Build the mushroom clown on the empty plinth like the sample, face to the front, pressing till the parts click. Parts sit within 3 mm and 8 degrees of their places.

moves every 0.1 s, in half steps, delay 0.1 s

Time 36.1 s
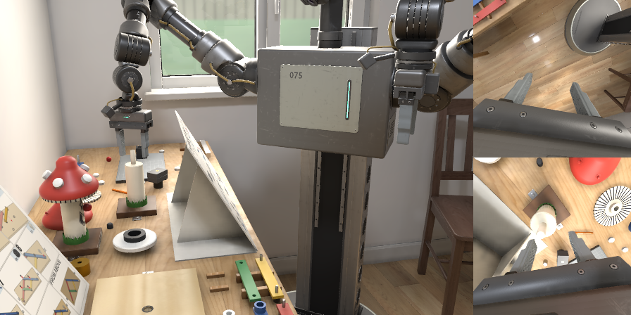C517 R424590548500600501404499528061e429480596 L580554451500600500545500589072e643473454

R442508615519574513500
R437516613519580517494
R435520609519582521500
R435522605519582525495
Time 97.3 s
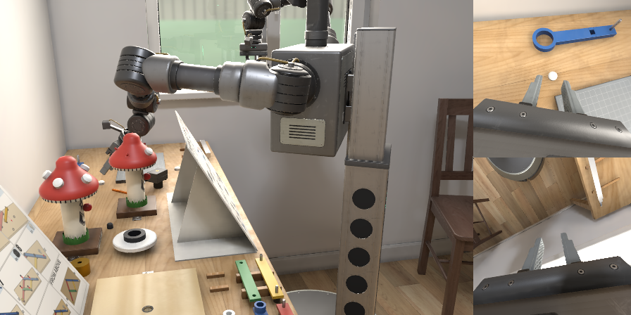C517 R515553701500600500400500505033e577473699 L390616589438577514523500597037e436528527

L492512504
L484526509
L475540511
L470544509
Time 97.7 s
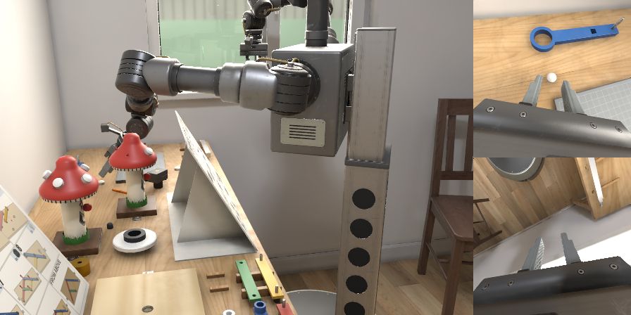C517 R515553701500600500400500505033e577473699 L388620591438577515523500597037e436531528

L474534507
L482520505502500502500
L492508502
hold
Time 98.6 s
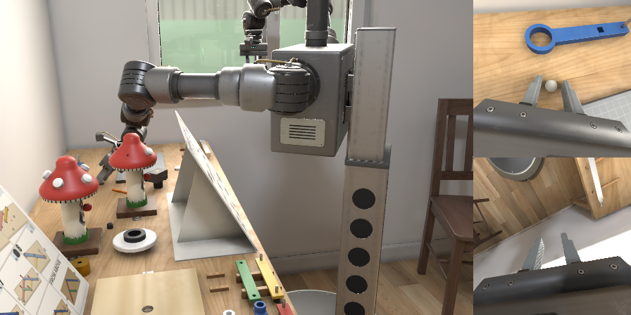C517 R515554702500600500400500505033e577473699 L382627592437576515523500597037e437538531

hold
hold
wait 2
L500486500
L502470498498502500500
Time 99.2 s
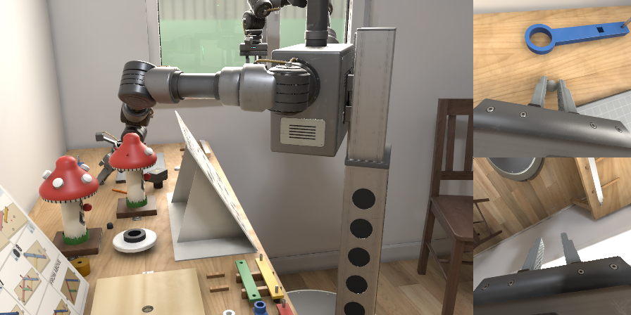C517 R515554702500600500400500505033e577473699 L382627592437576515523500597020e437538531

L510448492490510498500
L521432483482520495500
L533416470470534493500
L544408458459546488500e513394473
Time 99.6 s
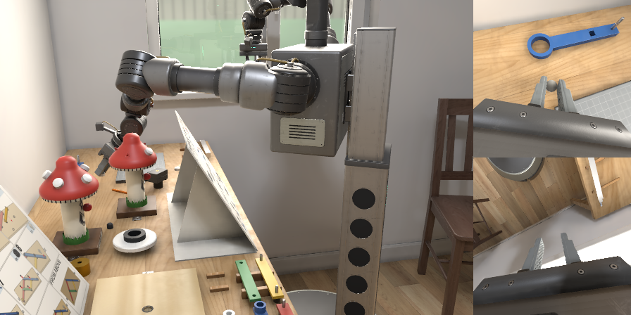C517 R515554702500600500400500505033e577473699 L385616590439578515530506595020e437529528

L552408450455556486500e519390471
L557410447453562484500
L559418445453568482500
L559426445457568480500
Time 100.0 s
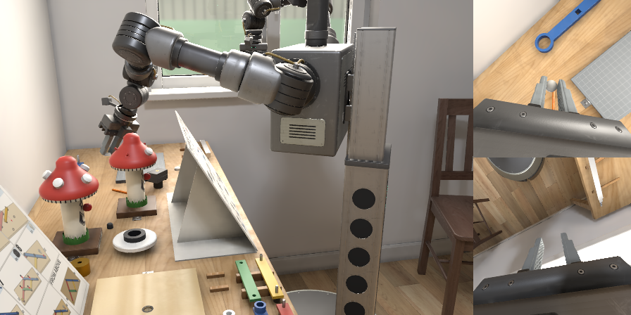C517 R515554702500600500400500505033e577473699 L395597580452587510566529570020e440506521

L561432443459570478500
L565436443463572476500
L569438441467574476500
L575444438469574474500
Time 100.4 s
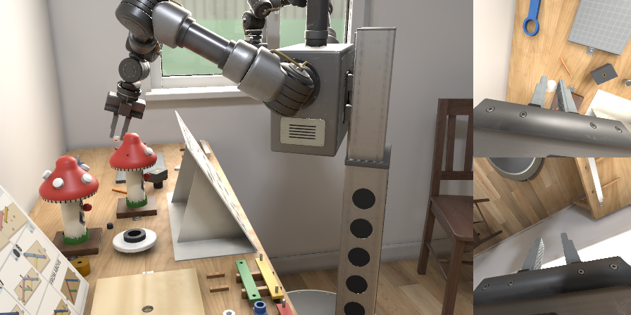C517 R515554702500600500400500505033e577473699 L408582568469595503594530517020e447491512

L579454436473574475500
L581468438479570475500e524472451
L575490448485558477500e512490457
L560508461489544481500e501502472
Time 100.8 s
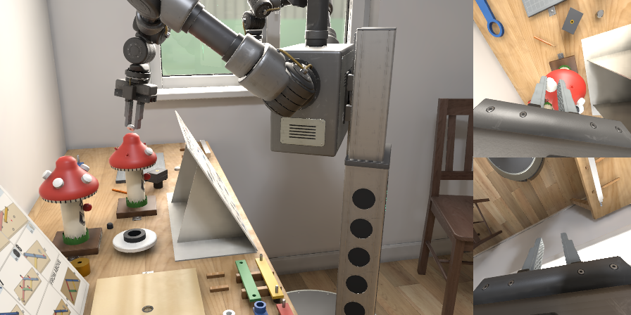C517 R515554702500600500400500505033e577473699 L425571555485599497591512461020e453481502

L537518478493530486500e497506488
L518522491496518492500
L506514496498508496500
hold
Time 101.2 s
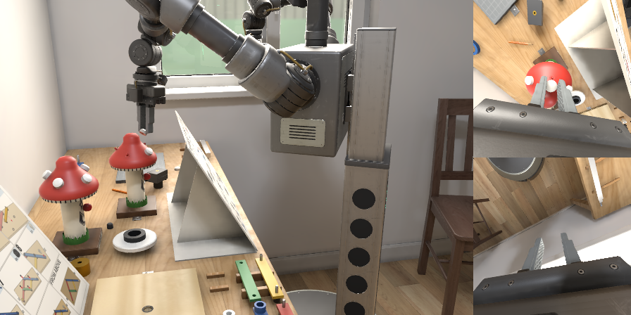C517 R515554701500600500400500505033e577474699 L434574550494600494580501440020e453482498

hold
hold
L504510506
L508520510
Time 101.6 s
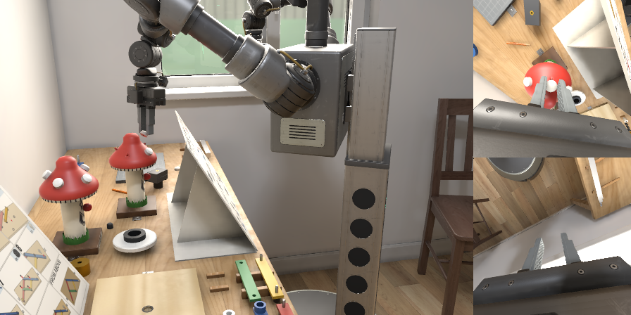C517 R515553701500600500400500505033e577473699 L434575549495600493579500439020e453482498

L506524508500502502500
L502526502
L498520496
L494514492
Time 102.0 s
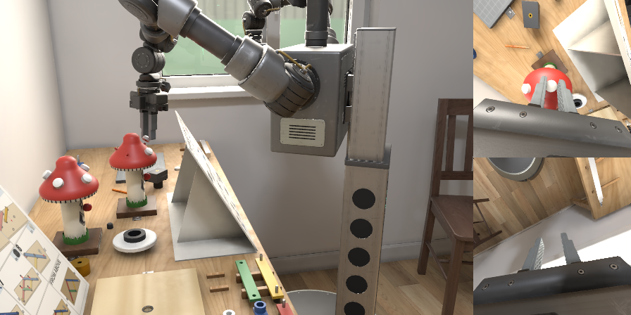C517 R515554702500600500400500505033e577473699 L435580551494600493579501438020e451484500

L494510492
L494510492
L494510492
L491514488
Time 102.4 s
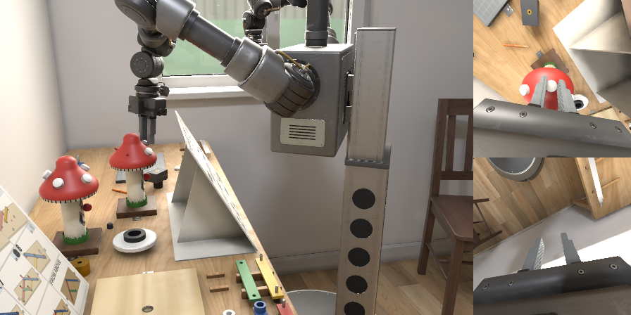C517 R515553702500600500400500505033e577473699 L434582550494600494579501438020e450486499

L489516485
L487520483
hold
hold
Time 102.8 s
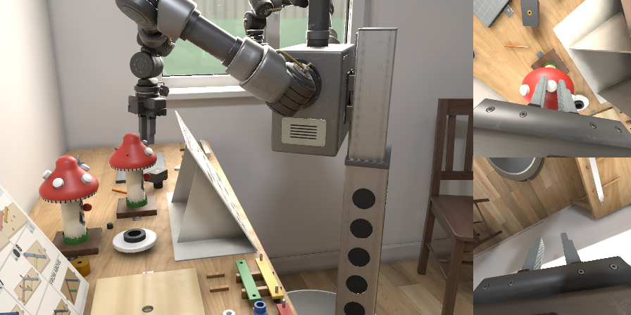C517 R516554702500600500400500505033e578473699 L434582549494600495578501438020e449487498

L494510492498500500500
L500502498500500500513
L500500500
hold
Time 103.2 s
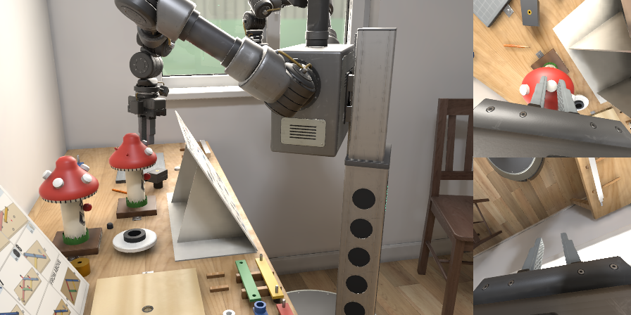C517 R516554702500600500400500505033e578474699 L434582549494600495579501438020e450487497

hold
L502496502
R502500500 L504486506
L505476512500502498500
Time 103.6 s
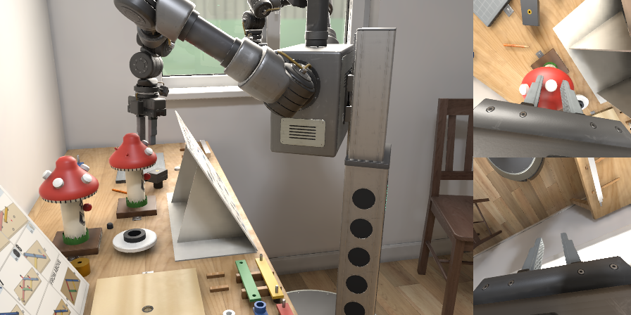C517 R515553702500600500400500505033e577473699 L434582549494600495579501438033e450486498

L501474528502504496500
R500500500 L492482546504506494500
L482504573509510488500
L477528595511516482503e479532571
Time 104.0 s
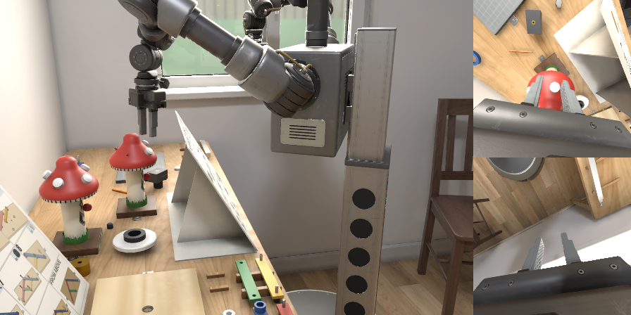C517 R515553701500600500400500505033e578473699 L434577554496600496577501437033e451485501

L481548607513520481500e474546581
L489558612517520481500
R500500500 L501562612519520481500
L509564611519520481500
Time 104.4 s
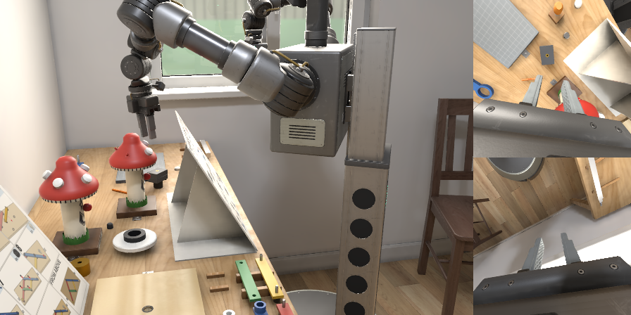C517 R515553702500600500400500505033e578473699 L430586577511599505568496426036e445494518

L515566609517520483500
L519566609517518487500
L523564609514512491500
L525560605510508492500
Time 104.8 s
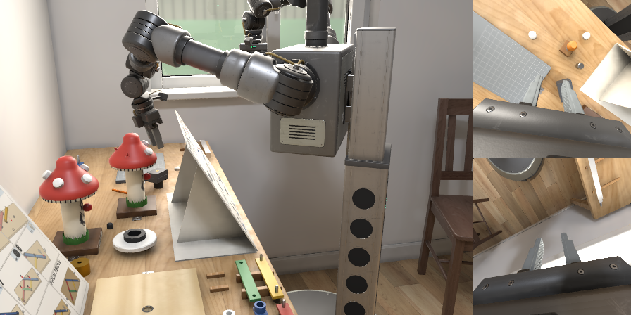C517 R515553701500600500400500505033e577473699 L433600601525596514556498417036e443510536

L526552593
L522544577
L516534551
L511524527
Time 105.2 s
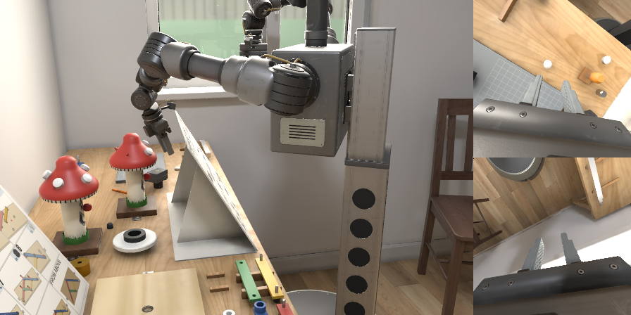C517 R515554702500600500400500505033e577473699 L438611621529594517552499415036e448522554

L504512508
hold
hold
hold
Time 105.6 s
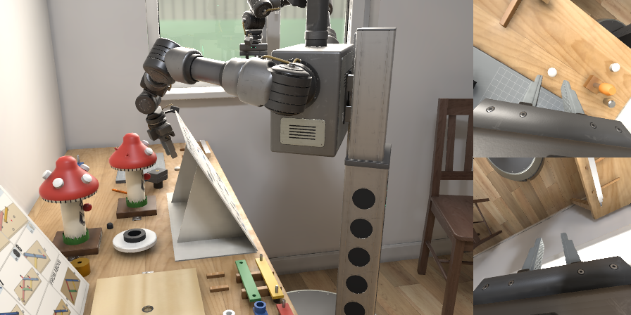C517 R515553701500600500400500505033e577473699 L439615625529594518553500415036e449525558

L506514502
L514530507
L518546509
L518552509
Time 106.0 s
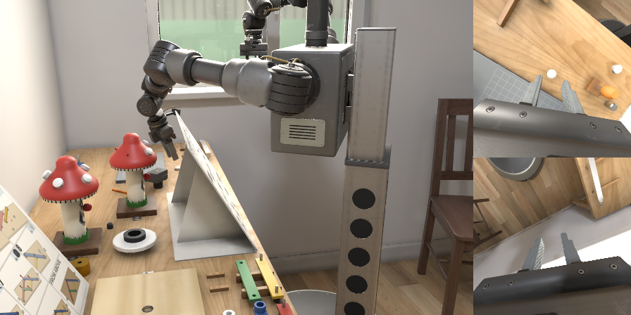C517 R515553701500600500400500505033e577473699 L440617625529594518553500415036e450527558

L514544507
L508528506
L504514502
hold
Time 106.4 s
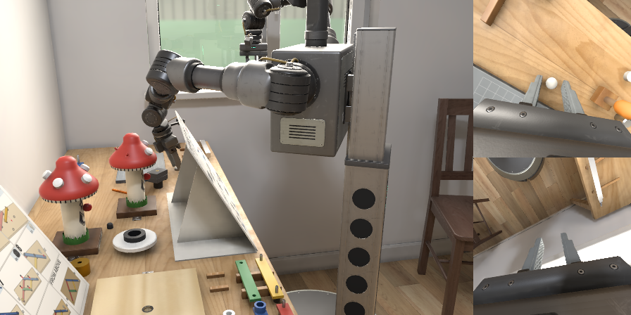C517 R515554702500600500400500505033e577473699 L444627627529594518553500415036e450534561

hold
L500498500500500500464
hold
hold
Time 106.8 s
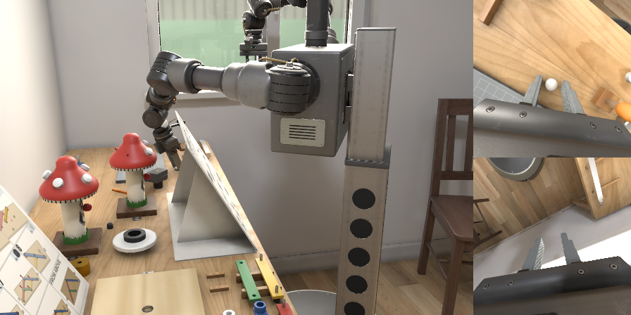C517 R515553701500600500400500505033e577473699 L444627627529594518553500415031e450534561

L500500500
hold
hold
L500488500
L498476498
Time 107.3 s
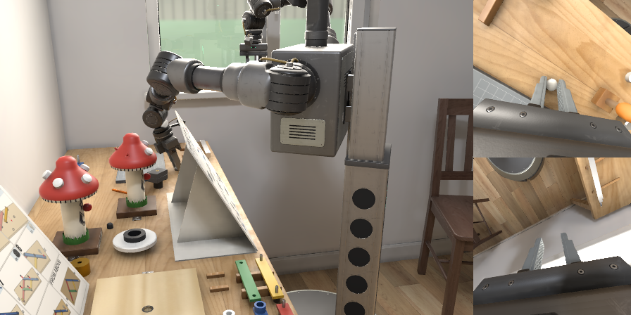C517 R515553701500600500400500505033e577473699 L444627627529594518553500415021e451534561

L494470490500496498500
L489466477498488496500
L476454457496478492500
L463442436494470490500
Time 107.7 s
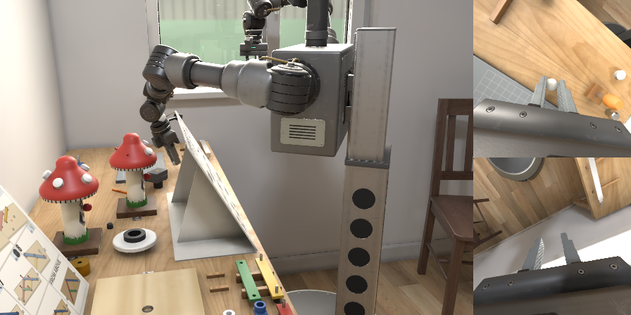C517 R515554702500600500400500505033e577473699 L442620624530594519558498418021e449530557

L454434422495460488500
L448434415491454484500
L446434411489450481500
L446438411489448479500
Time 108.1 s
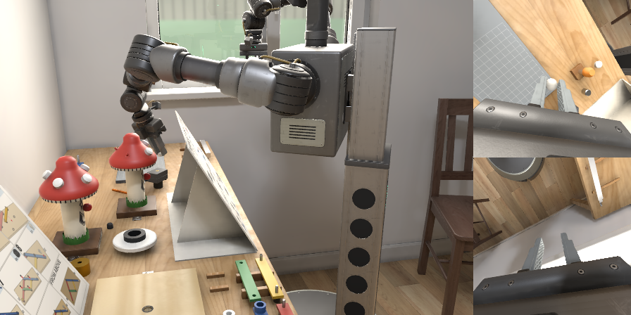C517 R515553701500600500400500505033e577473699 L432606607533592524579487441021e441522539

L446442411487444477500
L444444407487442475500
L446444405485442475500
L449448403485444473500
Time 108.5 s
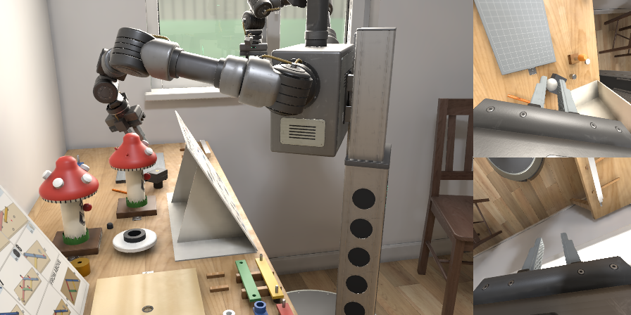C517 R515554702500600500400500505033e578473699 L420593587536588530593469480021e437517520

L453450400483444471500
L459454398483444471500
L465456394483446471500e506476450
L473460389483448471500e513464447
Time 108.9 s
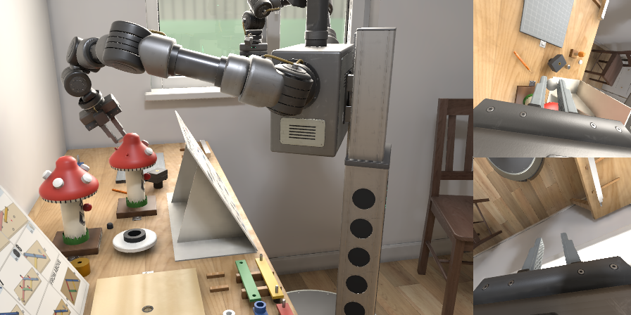C517 R515554702500600500400500505033e578473699 L410583565540584537583450524021e437513507

L487464387483452473500e515466441
L503472390483458473500e517474435
L516484409487466477500
L526494427489474483500
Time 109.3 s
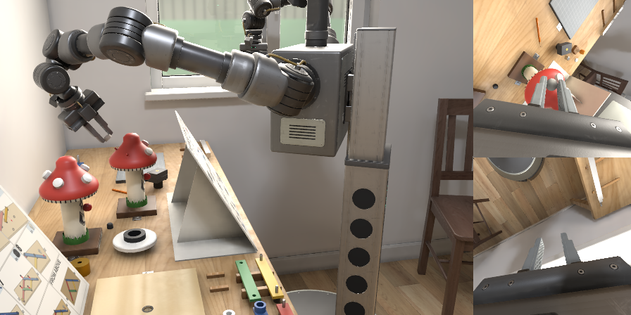C517 R515553701500600500400500505033e577473699 L408576541543580542557440556021e440507493

L524506457492484490500e513502445
L519512483496490492500e510504460
L510508496498496496500e505504480
hold
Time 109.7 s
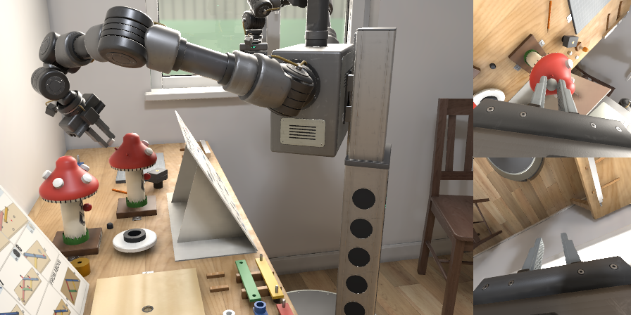C517 R515553701500600500400500505033e577473699 L413577533545578543545438564021e443507481

hold
hold
L498508510500500500500
L495516518
L501520518
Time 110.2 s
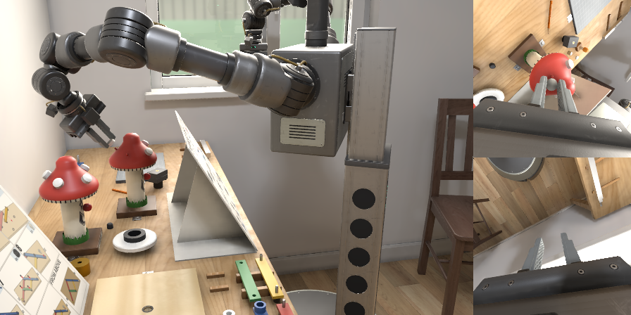C517 R515553701500600500400500505033e577473699 L413577533544578543546439564021e443508481

L510518510
L512514505
L512510503
L512510503
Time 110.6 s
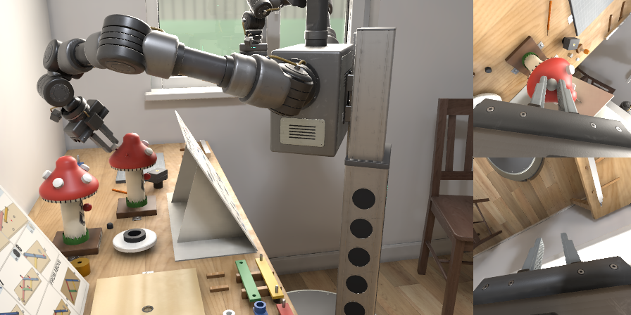C517 R515553701500600500400500505033e577473699 L414581537544579543546439565021e442511480

L512512503
L516516505
L518518505
L518520505
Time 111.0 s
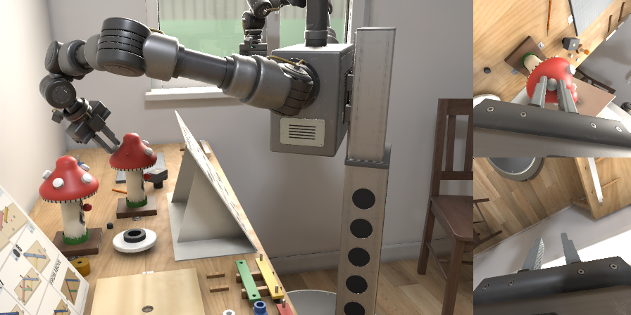C517 R515553701500600500400500505033e577473699 L414582537543579544546439564021e442512477

hold
hold
hold
L508510502500500498500
L502502500500500500512
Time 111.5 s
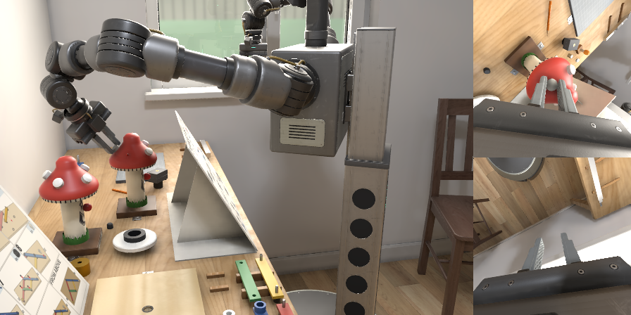C517 R515554701500600500400500505033e577473699 L414582537543579544546439564021e442512477

L500500500
hold
hold
L498498498
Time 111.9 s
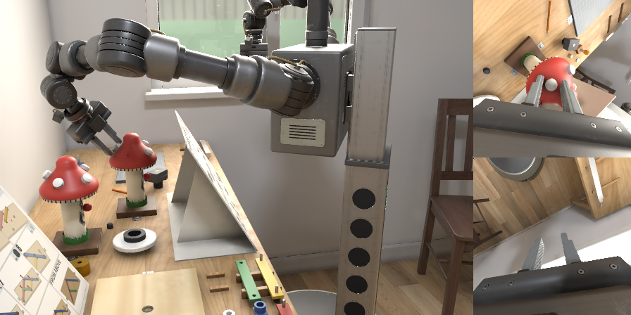C517 R515553701500600500400500505033e578473699 L415582537543579544546439564033e442512477

L492488496
L486480495
L481484513498502504500
L480492537496504508500
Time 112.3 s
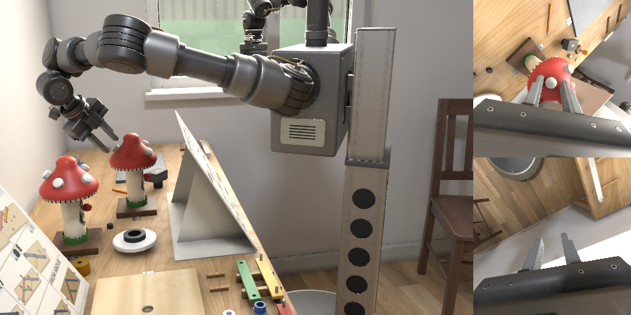C517 R515553701500600500400500505033e577473699 L412579536543579544546439564033e442510479

L485502571493506512500
L493512602491508516503
L510520619489510519500
L526520621487512521500
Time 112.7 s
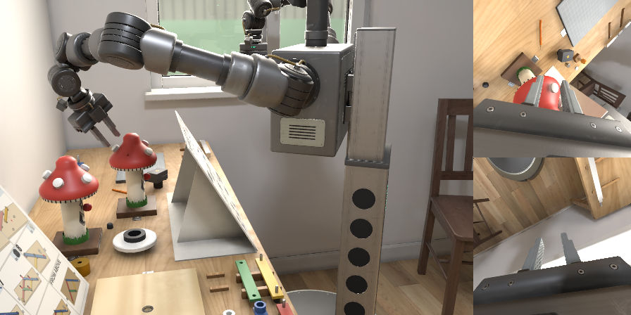C517 R515553701500600500400500505033e577473699 L410581554537585538555447565034e440509491

L543520614487512523500
L559522607487512525500
L573524598485514525500
L584526588483514523500
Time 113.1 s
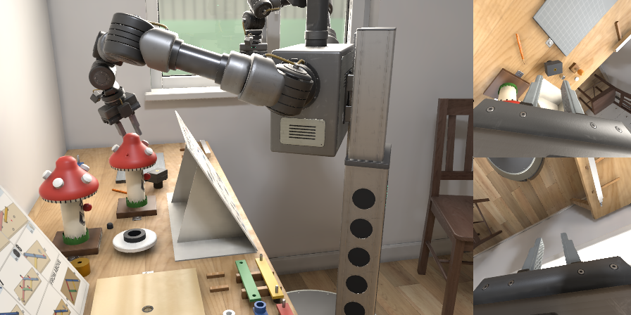C517 R515553701500600500400500505033e577473699 L420586578524594525569465564036e438509506

L594530577483514521500
L603534565485514521500
L608540549485514519500e520494585
L610546537485512515500
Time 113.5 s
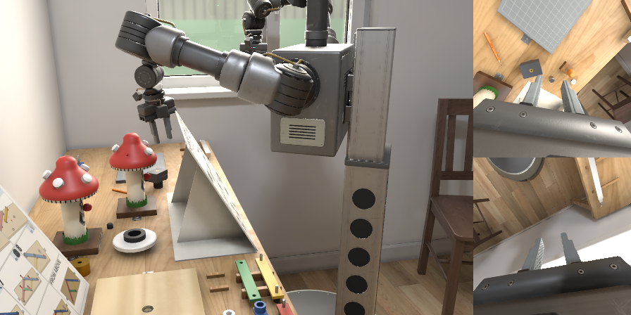C517 R515554702500600500400500505033e577473699 L438592592512599512579483560036e440508524

L611554527485512513500
L607560521487510511500
L592564512494506508500
L572562503
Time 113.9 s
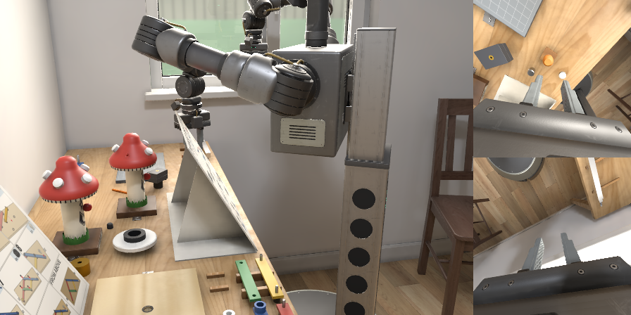C517 R515554702500600500400500505033e577473698 L465605600501600501585499553036e446510543

L544550498498502500500
L520534499
L506518500500500500500
hold
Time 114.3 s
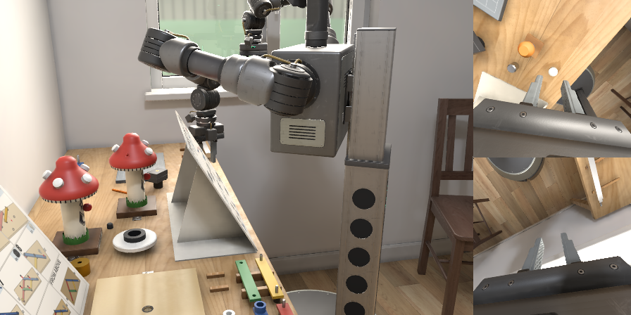C517 R515553701500600500400500505033e577473698 L473614600500600500585500552036e447518551

hold
hold
hold
L502516500
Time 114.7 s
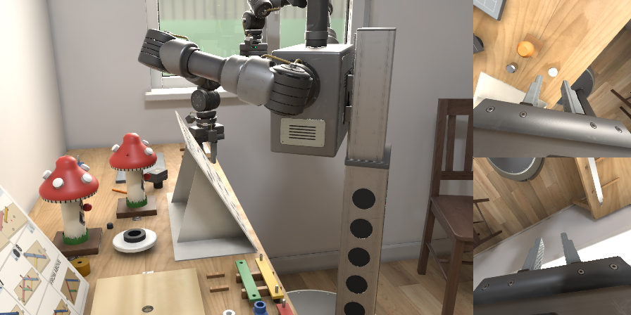C517 R515553701500600500400500505033e577473698 L473615600500600500585500552036e447518551

L504534500
L502550500
L500556500
L500546500e500528508
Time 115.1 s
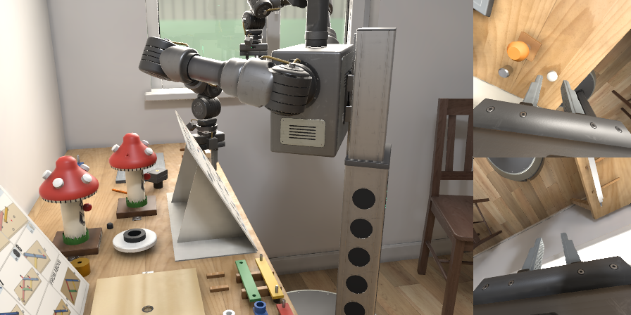C517 R515553702500600500400500505033e578474698 L473623600500600500585500552036e447523553

L500530498
L500514500
hold
hold
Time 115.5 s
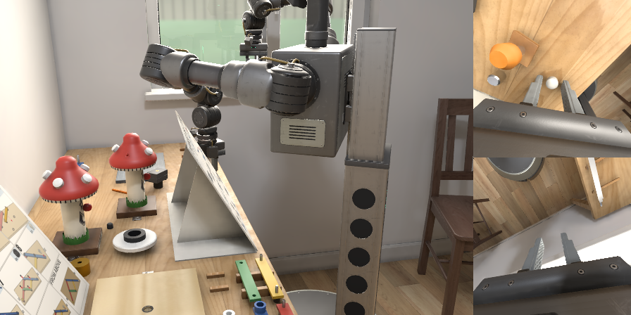C517 R515553701500600500400500505033e577474698 L473628600500600500585500552036e447528554

L500498500500500500464
hold
hold
hold
hold
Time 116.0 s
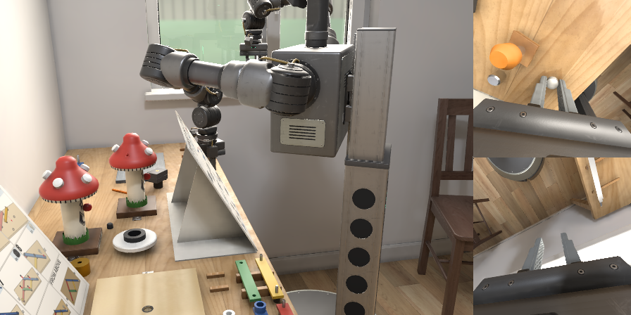C517 R515553702500600500400500505033e577474698 L473628600500600500585500552021e447528554

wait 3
L500484500
L498464500
L486434499
L472410499
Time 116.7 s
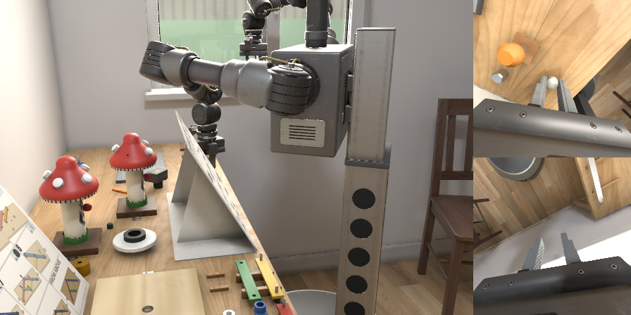C517 R515554702500600500400500505033e577474698 L473624600500600500585500552021e447525554

L450396496
L432396491
L419402486502496498500
L413412480502490500500
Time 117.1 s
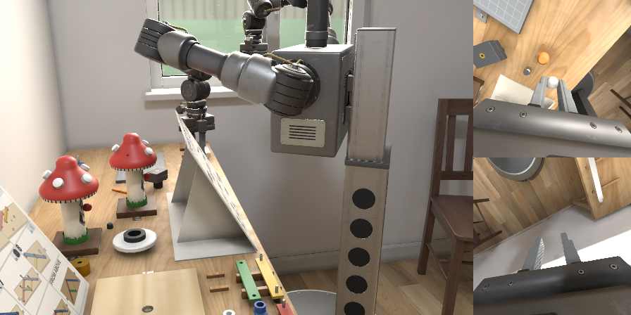C517 R515554702500600500400500505033e577474698 L463603599500600500585500552021e446510545

L407418472508474498500
L406422463514454497500e488464413
L406430453518436495500
L408436446522426493500
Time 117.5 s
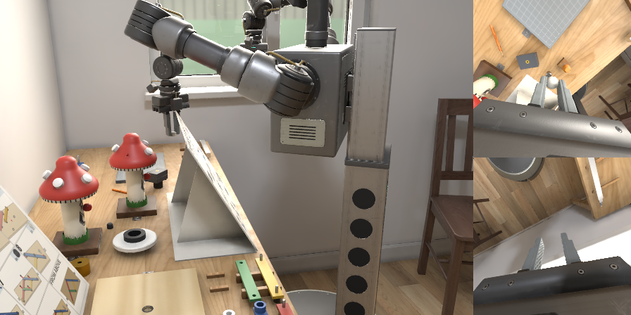C517 R515554702500600500400500505033e578474698 L446587594501600505577496564021e445500529

L417446436525420487500
L427452430525418483500
L440462425523418477500
L450468420523420475500
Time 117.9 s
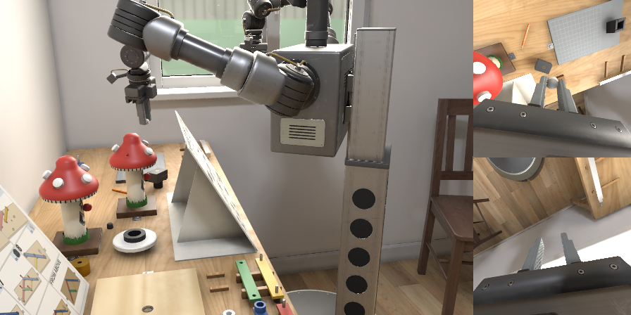C517 R515553701500600500400500505033e578474699 L425573580501597524522476594021e441501504

L462474414523422471500e512532376
L470480410526422467500e520538379
L480486407526424461500e528548379
L491492403524424457500e538552380
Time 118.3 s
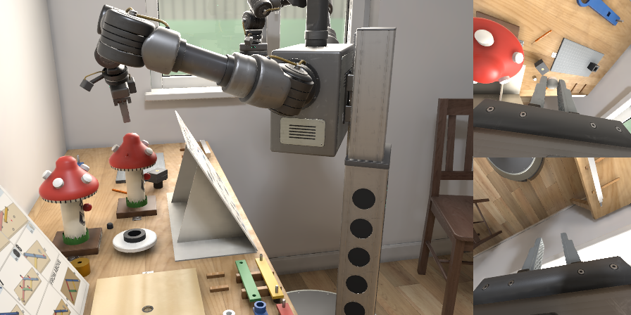C517 R515553702500600500400500505033e578473699 L416567562501590543460461583021e443509477

L503500400522428455500e550554380
L513508397522430453500e562558381
L527518397522436451500e574560385
L537528404522444451500
